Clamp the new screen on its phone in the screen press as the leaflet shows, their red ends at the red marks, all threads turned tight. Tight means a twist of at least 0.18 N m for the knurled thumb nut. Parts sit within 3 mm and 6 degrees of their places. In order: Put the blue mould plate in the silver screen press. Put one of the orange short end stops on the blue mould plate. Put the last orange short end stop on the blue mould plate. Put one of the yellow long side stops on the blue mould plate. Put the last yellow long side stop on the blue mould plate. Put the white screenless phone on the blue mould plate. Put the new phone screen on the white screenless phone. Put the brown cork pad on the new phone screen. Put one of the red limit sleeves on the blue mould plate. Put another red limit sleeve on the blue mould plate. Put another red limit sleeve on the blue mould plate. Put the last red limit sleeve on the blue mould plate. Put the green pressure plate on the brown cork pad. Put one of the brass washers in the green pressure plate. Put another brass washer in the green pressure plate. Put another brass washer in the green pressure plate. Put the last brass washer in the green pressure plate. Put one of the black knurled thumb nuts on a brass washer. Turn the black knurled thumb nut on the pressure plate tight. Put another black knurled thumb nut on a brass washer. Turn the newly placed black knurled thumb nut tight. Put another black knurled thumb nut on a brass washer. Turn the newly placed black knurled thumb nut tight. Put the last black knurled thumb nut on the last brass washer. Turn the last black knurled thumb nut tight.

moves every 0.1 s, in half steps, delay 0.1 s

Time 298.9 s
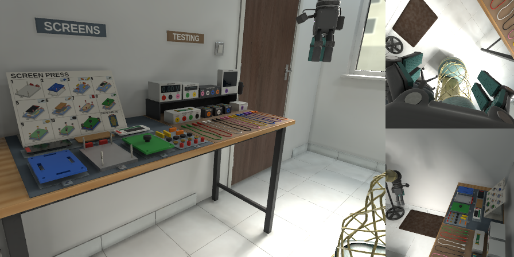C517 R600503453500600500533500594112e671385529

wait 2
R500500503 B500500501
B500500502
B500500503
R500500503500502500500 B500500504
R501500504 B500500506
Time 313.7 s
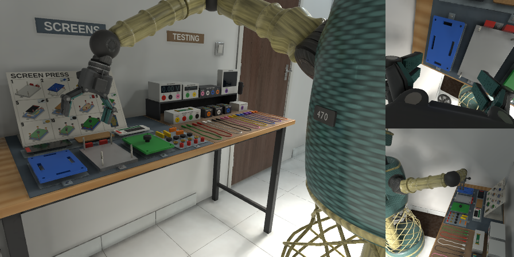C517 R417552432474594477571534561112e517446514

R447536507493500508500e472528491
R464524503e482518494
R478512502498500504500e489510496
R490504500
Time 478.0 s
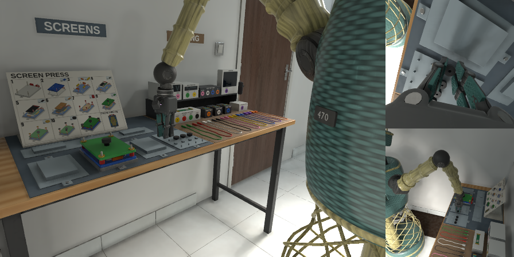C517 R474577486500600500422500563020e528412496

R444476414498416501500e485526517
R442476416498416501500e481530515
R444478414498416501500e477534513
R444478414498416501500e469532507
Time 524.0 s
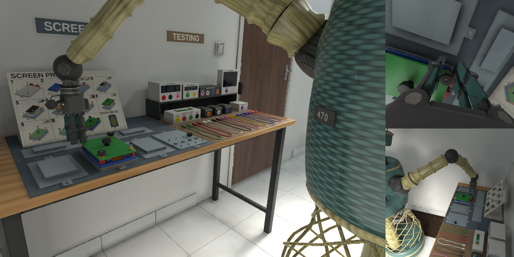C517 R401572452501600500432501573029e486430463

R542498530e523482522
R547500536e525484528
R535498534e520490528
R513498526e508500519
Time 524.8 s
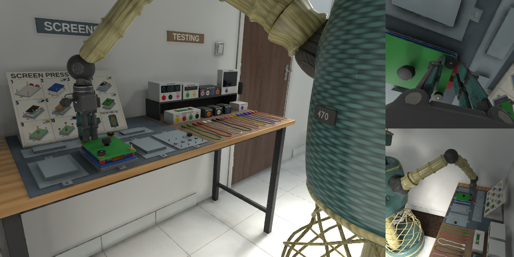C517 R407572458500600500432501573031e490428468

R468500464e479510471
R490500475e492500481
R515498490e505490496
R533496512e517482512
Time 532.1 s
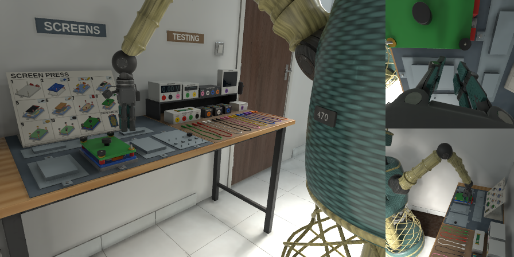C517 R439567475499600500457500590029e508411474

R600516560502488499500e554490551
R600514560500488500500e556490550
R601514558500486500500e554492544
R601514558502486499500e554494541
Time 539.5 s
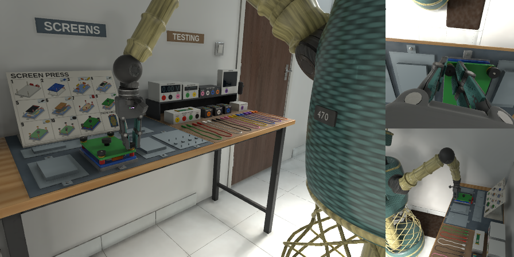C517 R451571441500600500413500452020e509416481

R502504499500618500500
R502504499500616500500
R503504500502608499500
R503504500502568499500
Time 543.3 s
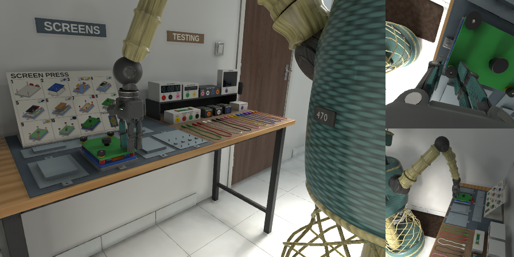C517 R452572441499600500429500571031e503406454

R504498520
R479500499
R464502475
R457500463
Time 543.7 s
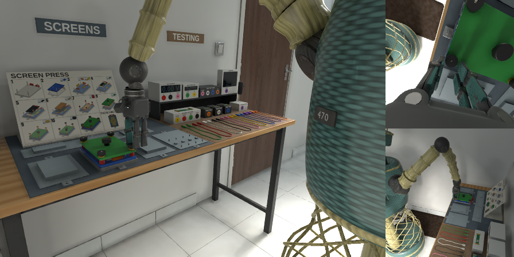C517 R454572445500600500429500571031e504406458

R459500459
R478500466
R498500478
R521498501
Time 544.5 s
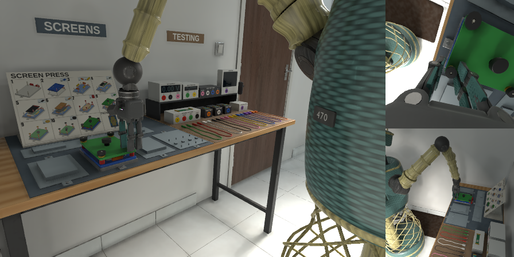C517 R451572440500600500429500571030e503406454

R504498520
R479500499
R463502476
R457500463e479512481
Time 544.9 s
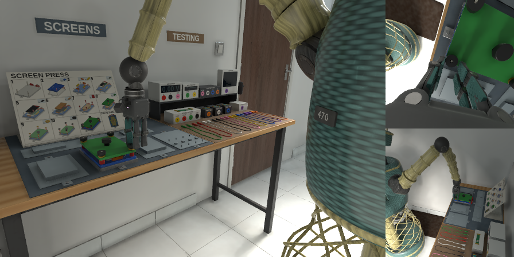C517 R454572446500600500429500571030e504406458

R457498460e481510477
R472498471e486506480
Re495502491
hold
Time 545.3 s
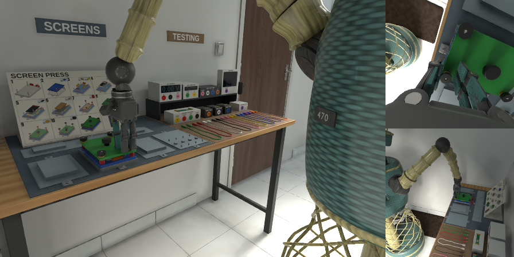C517 R446572438501600500429501571030e500408453

hold
R505500493
R512500490
R527498504
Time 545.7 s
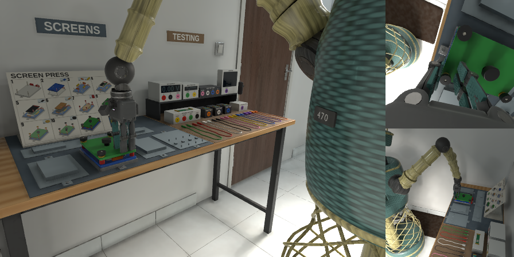C517 R446572438500600500430500571030e500408453

R539498525
R546498538
R540498537
R521498529
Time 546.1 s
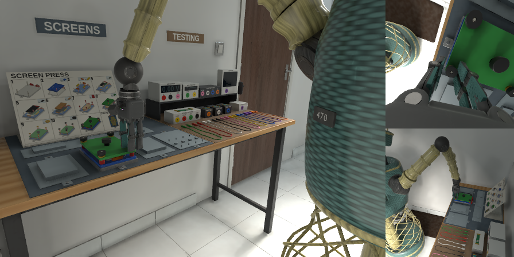C517 R451572441499600500429500571030e503406454

R498498517
R475500494
R463502473
R456500461
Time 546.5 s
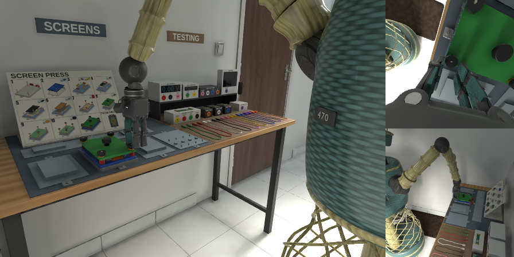C517 R454572446500600500429500571030e504406458

R459500459
R480500469
R505500483
R527498504
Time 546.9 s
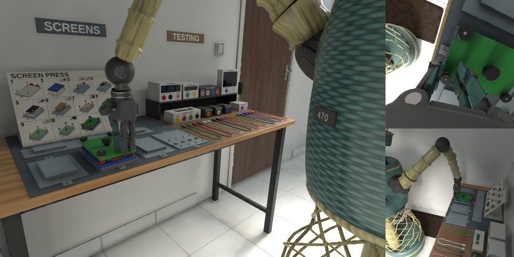C517 R446572437501600500429500571029e500408453

R539498525
R545498536
R540498537
R521496529
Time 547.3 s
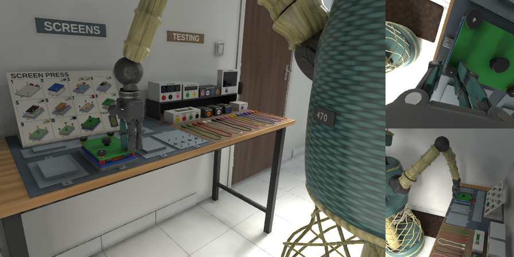C517 R452572442499600500429500571031e503406454

R498498517
R475500494
R464502475
R476500476
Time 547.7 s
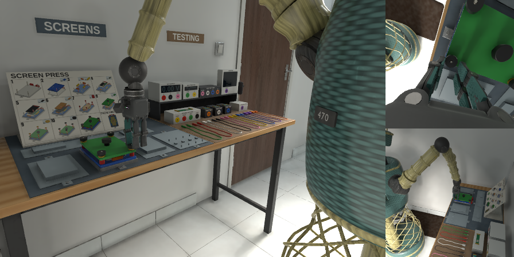C517 R453572445500600500429501571031e504406458

R496500485
R505500493
R503498497
hold
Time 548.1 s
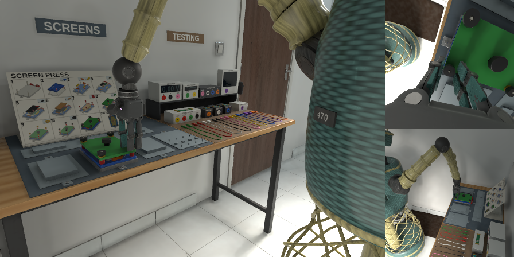C517 R451572441500600500429500571029e502407455

hold
R502500499500518500470
R502500499500538500500
R500500497500544500500
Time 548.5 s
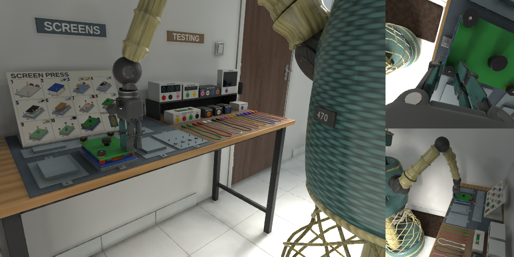C517 R451572441500600500433500575029e502406453

R499498498500544500500
R500498500500544500500
R501500502500544500500
R502500499500544500500
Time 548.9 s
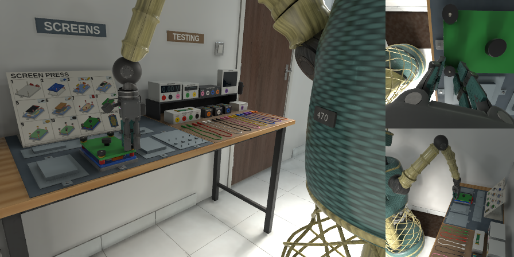C517 R450572441500600500462500593025e501405447

R502500499500544500500
R500500500500544500500e496498475
R500500500502544499500
R500500500503532500500
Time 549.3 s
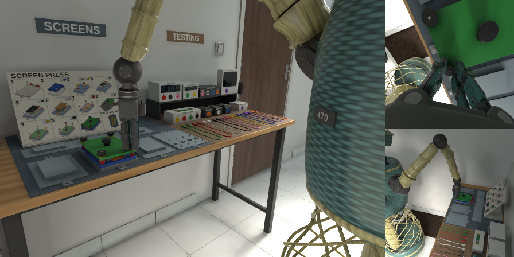C517 R451572441500600499495501600020e500405442

R500500500501522502500
R500500500500518500500
R500500500500516500500
R500500500500498500500
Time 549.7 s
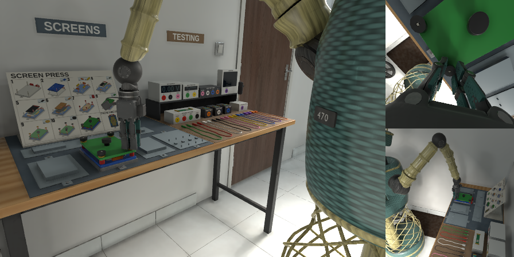C517 R451572441500600500513500599020e499404438

hold
hold
hold
hold
R500500500500498500510
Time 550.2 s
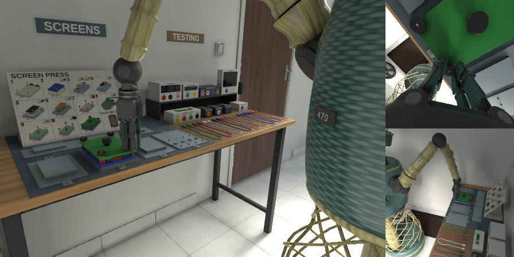C517 R451572441500600500513500599020e499404438

R500500500500498500509
hold
hold
R500496500
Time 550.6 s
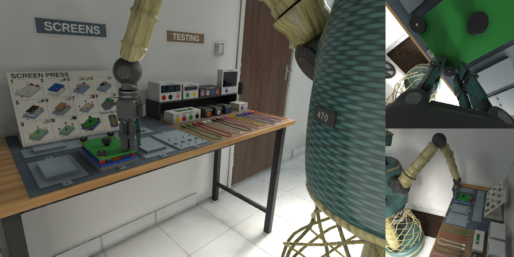C517 R451572441500600500512500599029e499405438

R497484500
R487472503
R452468513
R416472524
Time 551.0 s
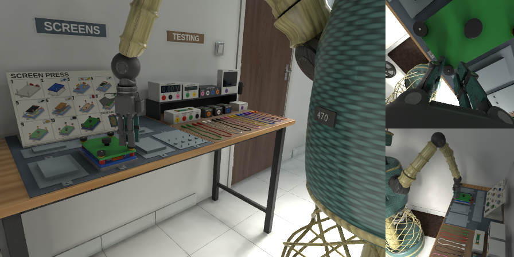C517 R448568442500600500512500599029e501403439

R390484530
R381496534
R384500532
R395502529
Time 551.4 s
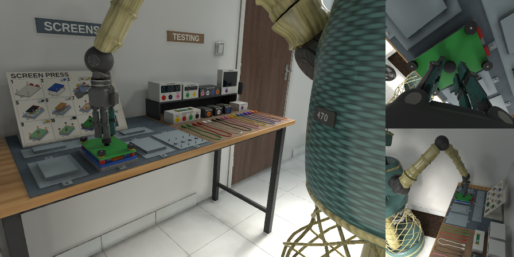C517 R424565449501600500512500599029e496409443

R414504524
R435508519
R458506511
R474502506
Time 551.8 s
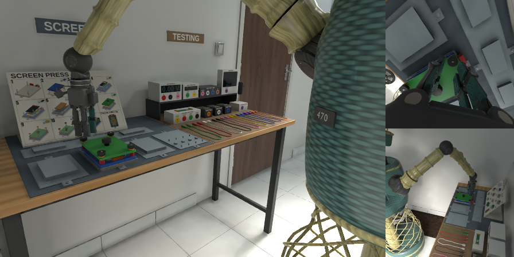C517 R407566455501600500512500599029e488419446

R488500502
hold
hold
hold
hold
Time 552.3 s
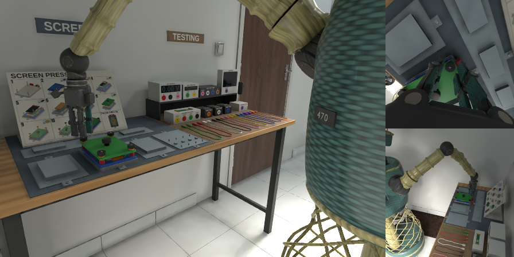C517 R405566455500600500512500599029e487421446

R501506502
R501514502500502500500
R501520502
R500522500
R502518499
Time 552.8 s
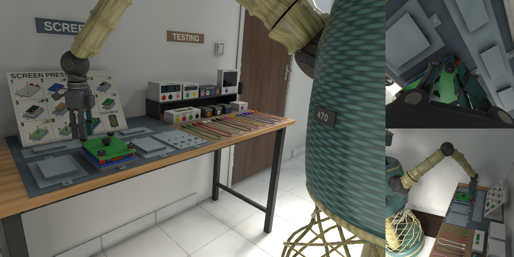C517 R405569456500600500513500599029e485423446

R502510499
R500504500
hold
hold
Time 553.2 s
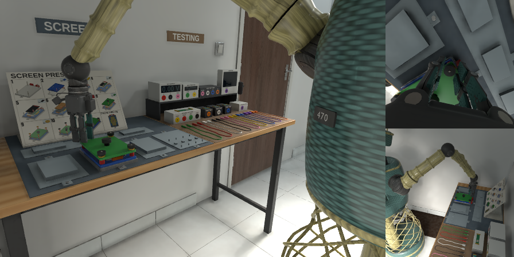C517 R405572456500600500513500599029e484424447

hold
R502498499500500500470
hold
hold
hold
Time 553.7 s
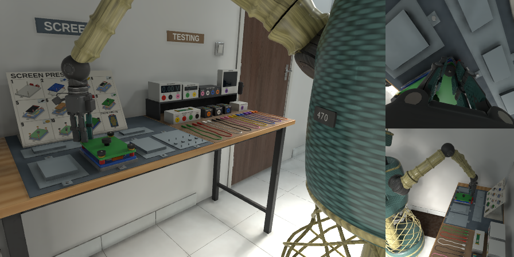C517 R405572456500600500513500599021e484424447

R500498500500508500500
R500500500500524500500
R500500500500536500500
R500500500500540500500
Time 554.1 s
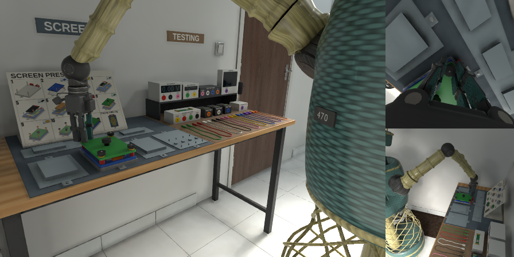C517 R405572456500600499521501598021e484424445

R500500500500536500500
R500500500500490500500
hold
hold
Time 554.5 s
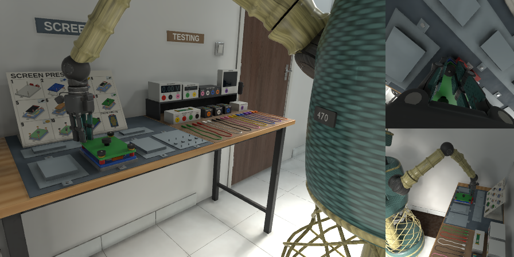C517 R405572456500600499534501594021e483424443

hold
hold
R500500500500500500534
hold
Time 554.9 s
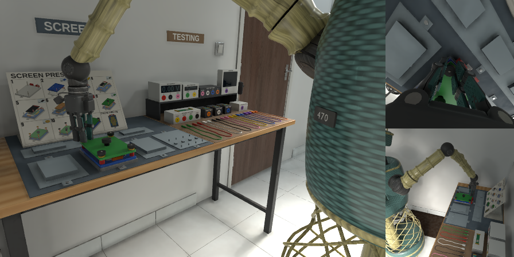C517 R405572456500600499531501595020e483424444

hold
hold
R502494499
R502480499
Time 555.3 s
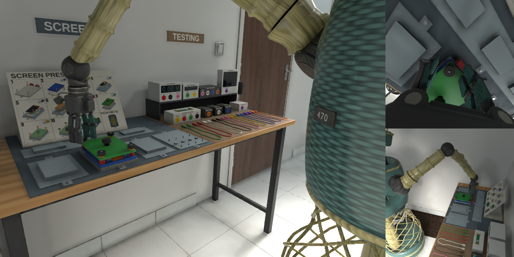C517 R405572456500600499531501595054e483424444

R508464494
R529448485
R553442470
R573444459
